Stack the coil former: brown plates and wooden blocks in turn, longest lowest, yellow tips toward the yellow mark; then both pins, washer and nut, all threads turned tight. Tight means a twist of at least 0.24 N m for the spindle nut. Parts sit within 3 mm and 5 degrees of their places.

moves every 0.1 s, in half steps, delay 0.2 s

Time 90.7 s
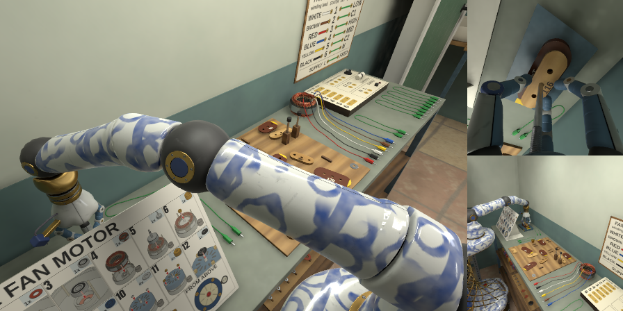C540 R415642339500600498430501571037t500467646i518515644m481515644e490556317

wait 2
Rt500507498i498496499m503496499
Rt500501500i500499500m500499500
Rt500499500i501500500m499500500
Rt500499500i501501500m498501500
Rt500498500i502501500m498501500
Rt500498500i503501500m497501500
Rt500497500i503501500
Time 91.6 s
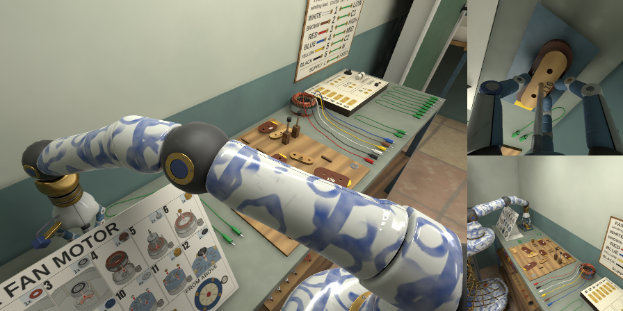C540 R415642339499600498430501571041t500465647i519516644m480516644e490556317

Rt500499500
Rt500501500i506502501m495501501
Ri507501502m494501502
Ri507501502m493501502
hold
Rm495501501
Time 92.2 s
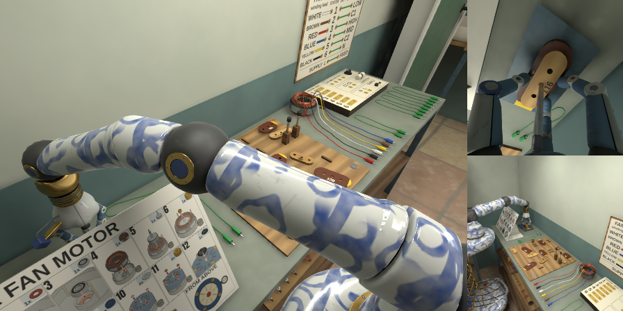C540 R415642339499600498430501571050t500464647i528518646m474517646e490556317

Rm495501501
Rm495502501
hold
Rm496502501
hold
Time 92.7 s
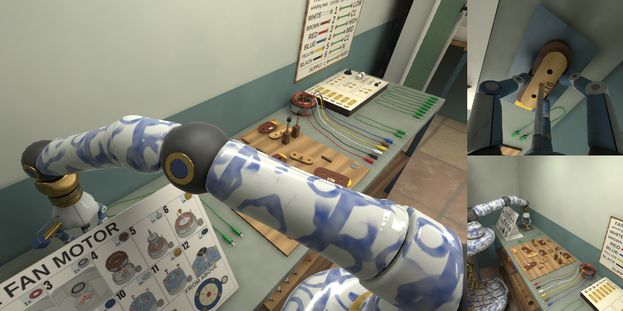C540 R415642339499600498430501571053t500464647i529518646m471517646e490556317

hold
hold
Rm498501501
R499492502t500495500i505502500m493504501
R501474503m492504501
R507448504i505502500m495502500
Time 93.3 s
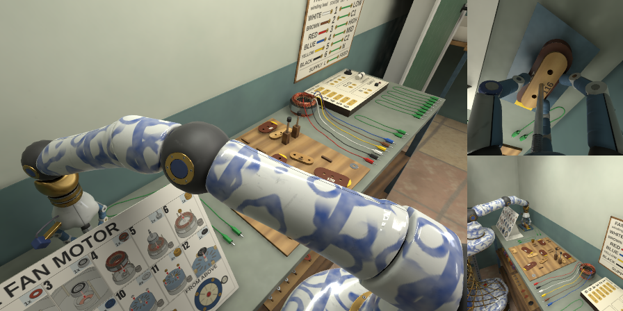C540 R415641339500600498430501571057t500463647i530518646m467519647e490556317

R515424510m500500499
R531416523m502499500
R553422536
R571436550498506499500
R584456559498514499500m501500500e564434537
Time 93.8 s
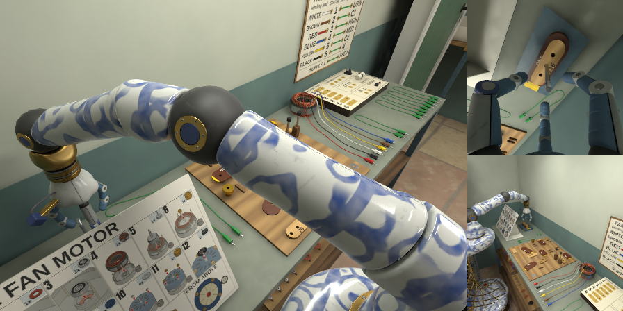C540 R422623344499600498430501571065t500459647i535520647m464520647e497539320

R591474564501522498500e565442536
R594486566501532498500
R595494565499540497500
R598500559499544497500
R601500552501546498500
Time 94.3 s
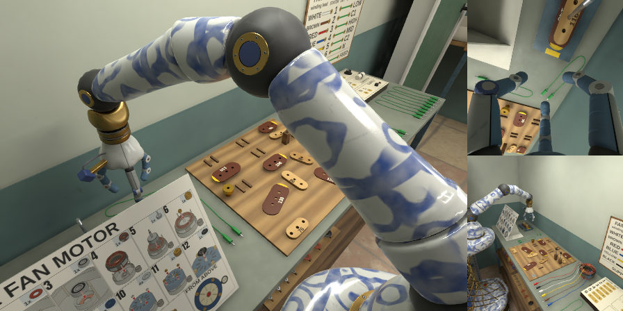C540 R449616363499600498453501588065t500459647i535520647m465521647e514523328

R605498545501546498500
R609500538501544498500
R611500530501544498500
R612498522501546498500
R614498514499546497500
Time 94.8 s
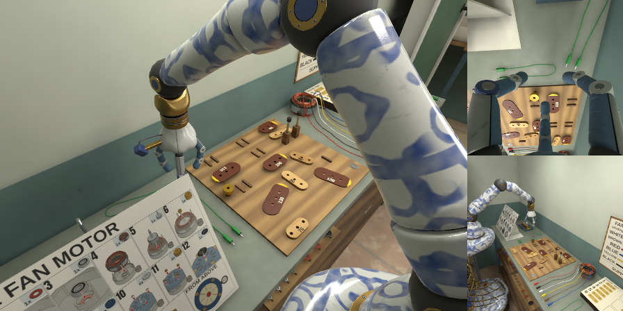C540 R476616373499600499490500599065t500459647i535520647m465521647e529512328

R614500507498544499500
R614502500498544499500
R615506494499542497500
R612516492499540497500e543478486
R607532492501532498500e539490498
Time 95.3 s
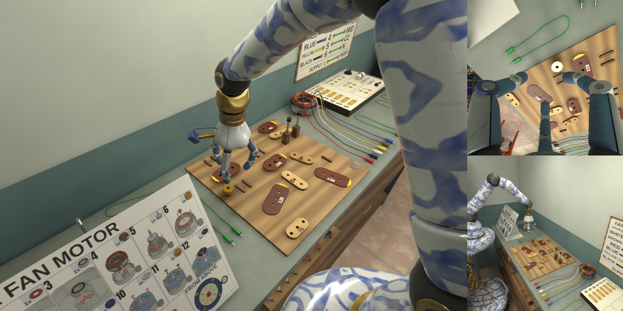C540 R507617375499600500532501595065t500459647i535520647m465521647e543502323

R598552494501522498500e529502513
R577566495499512497500
R549576496
R526572498500502500500
R509554500
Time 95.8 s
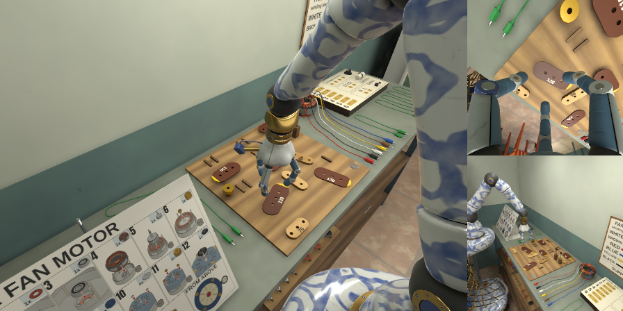C540 R530632373500600499549501587065t500459647i535520647m465521647e550504329

R503534499
hold
R500502500
hold
hold
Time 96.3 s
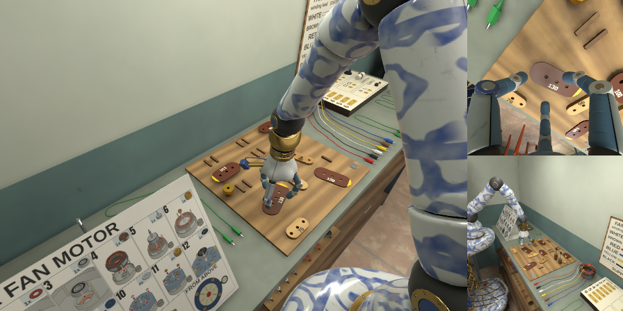C540 R531640373500600500550500587065t500459647i535520647m465521647e549508333

Rt500504501i501500500m499500500
Rt500505501
hold
Rt500505501
Rt500505501
Rt500505501
Rt500506500
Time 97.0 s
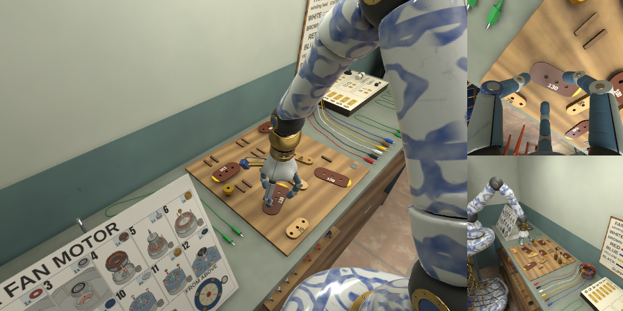C540 R531640373500600500549500587061t500467648i536520646m464520647e548508333

Rt500506500
Rt500507499
Rt500507499
Rt500507499
Rt500507499
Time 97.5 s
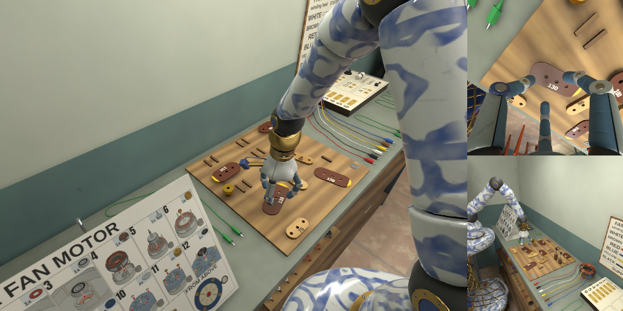C540 R531640373500600500549500587055t500475648i536520646m464520647e548508333

R500502500t500517495
R501514503500498500500t500518494
R503526508t500517494
R503528508502498501500t500510496
R503526504
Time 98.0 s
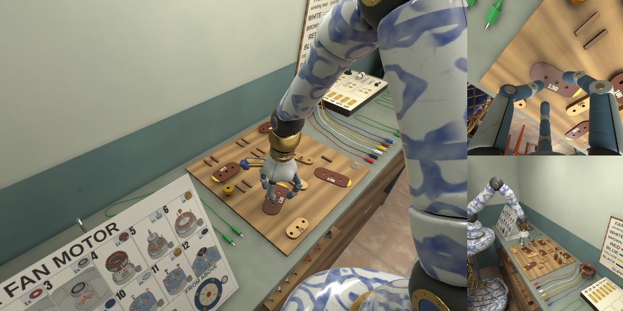C540 R531642373500600500549500587042t500495643i536520646m464520647e548511336

R500522500
R500516500
R500508500
Rt500502497
hold
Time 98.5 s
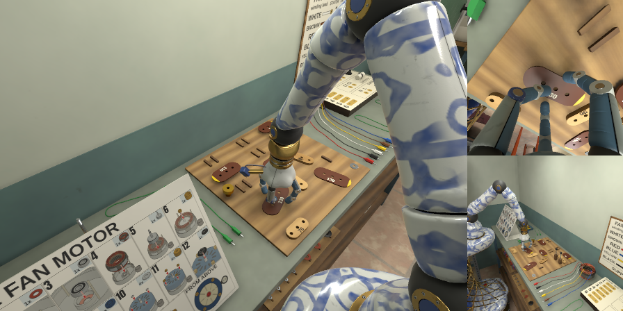C540 R532648374499600500548500588040t500503640i536520646m464520647e547514339

Rt500502497
R500500500t500502497
R500502500t500501498
R500504500t500501498
R500506500t500501498
R500506500t500501498
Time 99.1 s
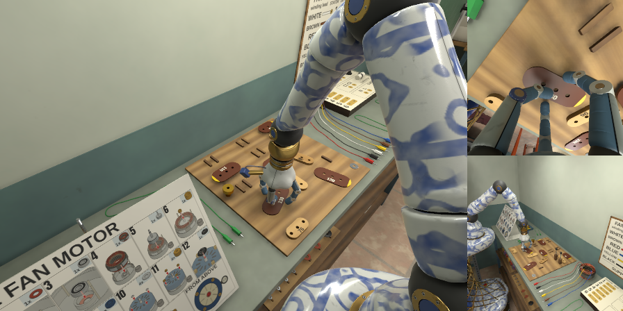C540 R532649374499600500548500588043t500506635i536520646m464520647e547514339

R500504500t500501498
R500500500t500501498
Rt500501498m500501500
hold
Rt500500499
hold
Rm501501500
hold
R500498500t500500501
R500496500
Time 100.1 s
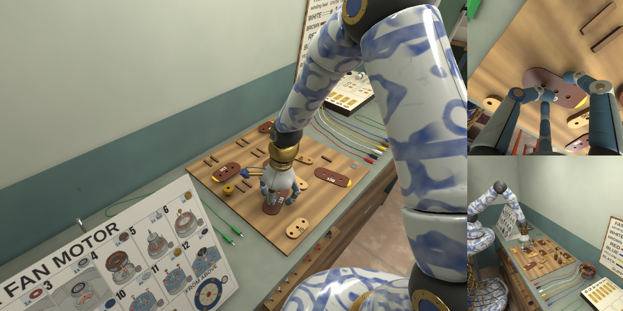C540 R532649374499600501548500588044t500508631i536520646m465521647e547515339

R500496500t500499501m500499500
Rt500499501
Rt500499501
Rt500500502
Rt500493507i491495500m509494500
Rt500487507i491495501m509495501
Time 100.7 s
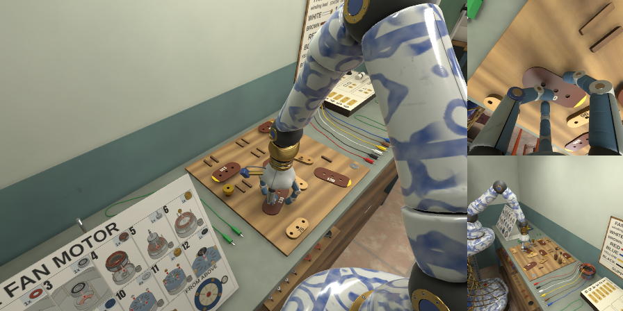C540 R532649374499600501548500588043t500507634i535520647m465521647e547514339

Rt500490503i491495501m509495501
Rt500492502i491495500m509495500
Rt500497499i489495499m510494499
Rt500499498i488496498m512495498
Rt500499500
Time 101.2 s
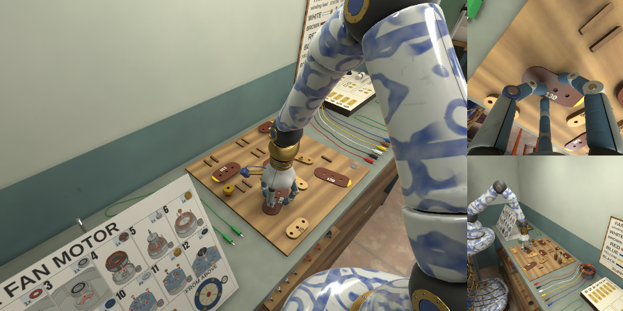C540 R532649374499600501548500588031t500494640i530514649m471515648e547514339

Rt500493508i488499498m511498498
Rt500494507
Rt500494506
hold
hold
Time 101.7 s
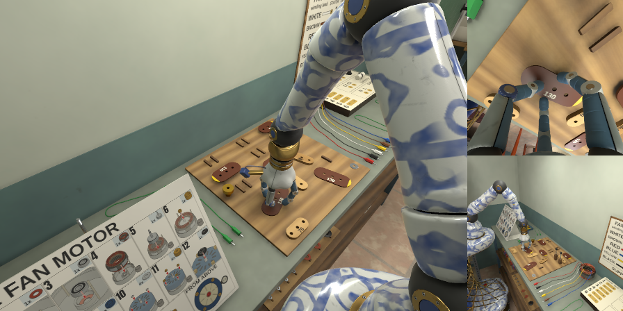C540 R532648374499600501548500588036t500486647i529514649m471514649e547514339

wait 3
R500500500
hold
R500498500
R501494498
R501486498
R500476500
R497454501
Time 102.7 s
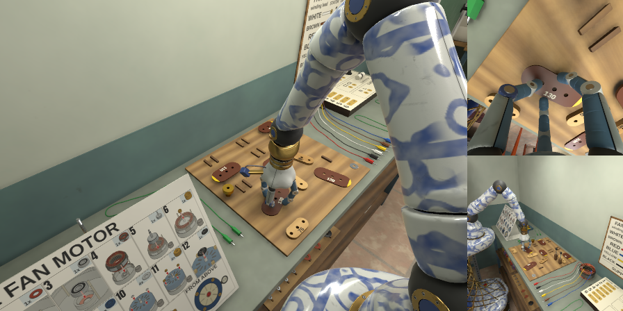C540 R532648374499600501548500588036t500486647i529514650m471514649e548513338

R496430500
R491408500
R484396501
R469394500498502499500
R454398499498504499500
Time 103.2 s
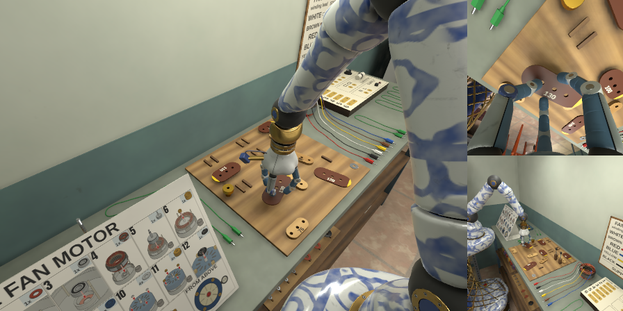C540 R530630374499600501548500588036t500486647i529514650m471514649e550502326

R431414498498506499500
R413434498500508500500
R398460497500508500500
R390482495500508500500
R386494491500508500500e453522516
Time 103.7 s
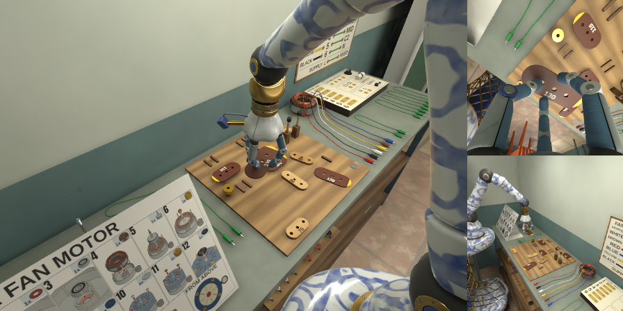C540 R510606374500600501554499584036t500486647i529514650m471514649e545497316

R386498482500508500500
R389500475499508502500
R390500468499508502500
R391500462500508500500
R394500457502508501500
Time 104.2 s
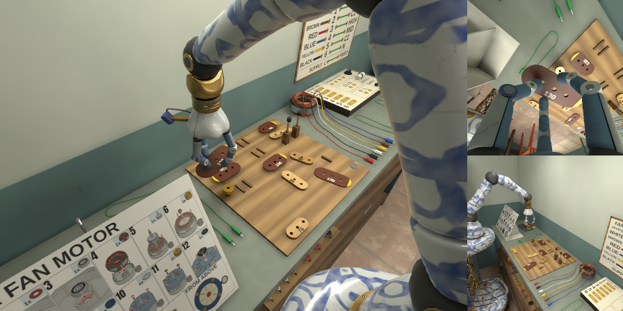C540 R479606368501600500560500580036t500486647i529514650m471514649e530504319

R396500453502508501500
R399500451499508502500
R399500448499508502500
R399500446500510500500
R400500444500508500500
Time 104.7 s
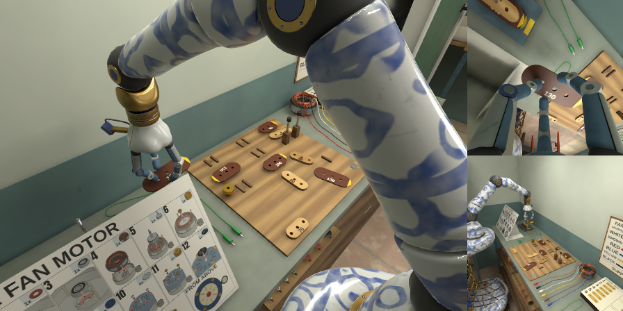C540 R454606356501600500566499576036t500486647i529514650m471514649e514512315

R403502444502508501500
R403506444501506503500
R404510446499504502500
R414514453
R428520461
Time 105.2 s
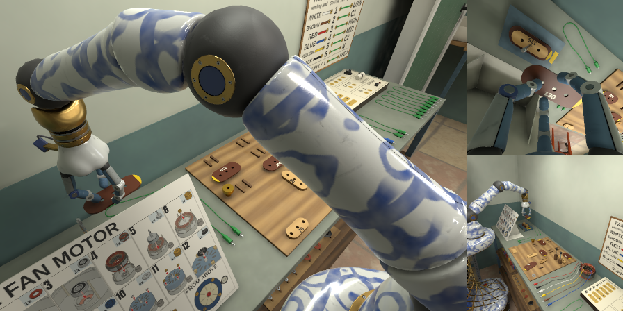C540 R427606341501600501571499571036t500486647i529514650m471514649e497528309

R453524474501502503500
R476524485
R491514495
R496504500
hold
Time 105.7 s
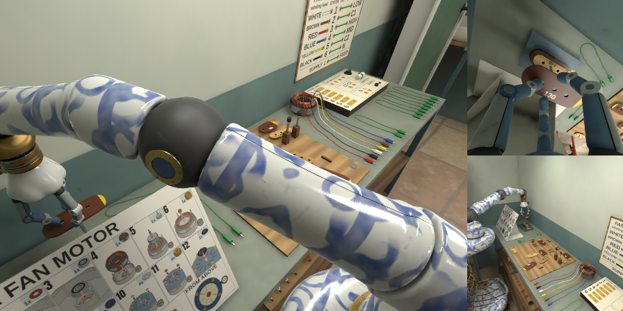C540 R413612333501600501572499570036t500486647i529514650m471514649e489542306

hold
R504502502495498504500
R505504503494496508500
R504502505495498506500
hold
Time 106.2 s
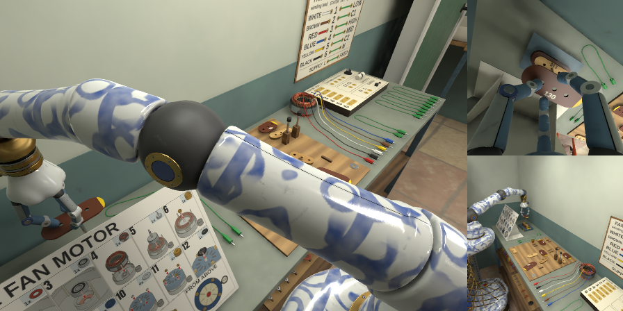C540 R413613333499600499571502570036t500486647i529514650m471514649e490540307

hold
hold
hold
R499502502
R498506504
R498508504
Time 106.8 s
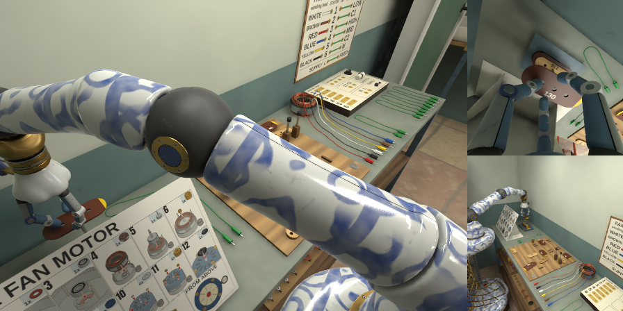C540 R413614333497600497571504571036t500486647i529514650m471514649e491540308

R499508502
R500506500
R500498500
hold
hold
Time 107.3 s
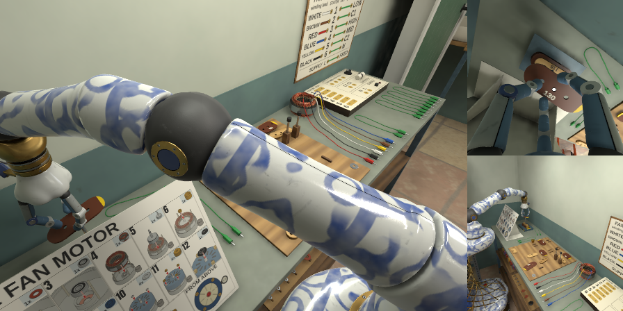C540 R413615334497600497571504571036t500486647i529514650m471513649e490541308

hold
hold
hold
R501496498
hold
R503496499
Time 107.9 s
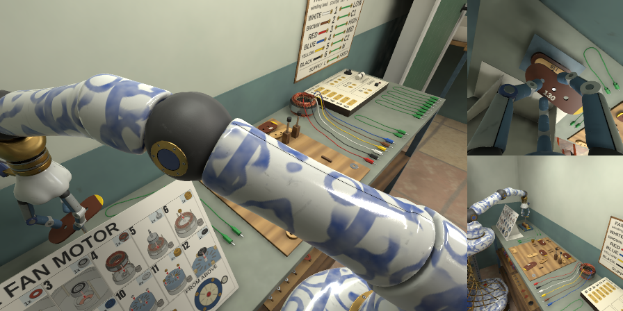C540 R413615334497600497571504571036t500486647i529514650m471513649e490540308

R503498499
hold
hold
R502496501495500504500
R503494504490500511500
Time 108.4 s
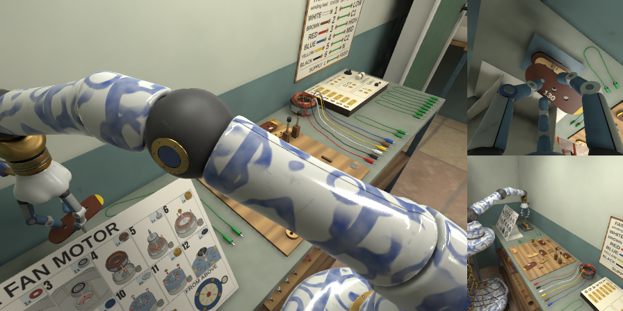C540 R413614333497600497571504571036t500486647i529514650m471513649e491540308

R504494505485500517500
R506494505482500518500
R506494505481500519500
R504494505484500519500
R504496505486500513500
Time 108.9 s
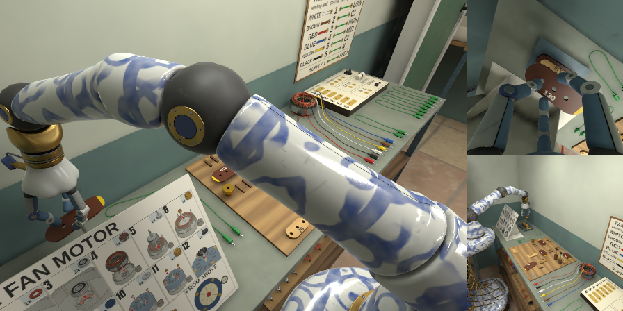C540 R413613334483597483569524569036t500486647i529514650m471513649e497532315

R504498502490500511500
R502500501
hold
hold
hold
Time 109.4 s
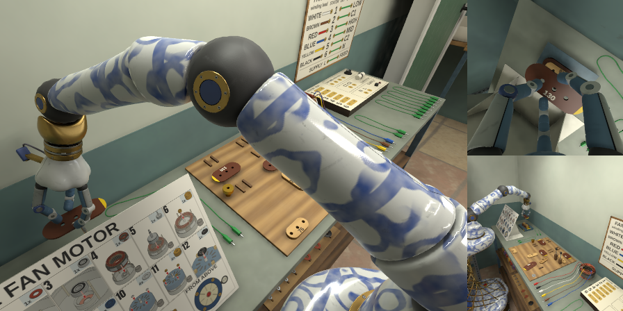C540 R414613334475594476566534567036t500486647i529514650m471513649e501530319

hold
R500502500
R500506500
hold
R500504500
hold
